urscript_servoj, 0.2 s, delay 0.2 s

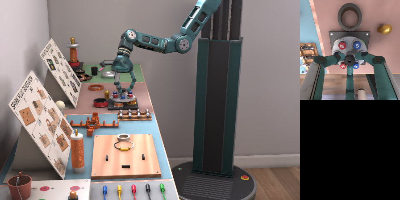R joints 54 28 78 28 -78 135, 412 -380 881, -1 0 -100, -99 15 1, 33, tips 0 -24 152, 21 12 152, -22 13 152. Torso joints 720. Base. Camera 2236 277 1470, -91 -26 -31, -28 96 1
servoj([0.9498, 0.4925, 1.3701, 0.4829, -1.3635, 2.3623])
rq_move(199)
set_thumb([0.000, -0.024, 0.152])
set_index([0.021, 0.012, 0.152])
set_middle([-0.022, 0.013, 0.152])
set_torso([0.720])
set_base([0.000, 0.000, 0.0000])

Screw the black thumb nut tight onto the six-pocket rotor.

servoj([0.9894, 0.7115, 0.9687, 0.6962, -1.7656, 1.5100])
rq_move(193)
set_thumb([0.000, -0.026, 0.152])
set_index([0.023, 0.013, 0.153])
set_middle([-0.023, 0.014, 0.153])
set_base([0.000, 0.000, -0.0001])
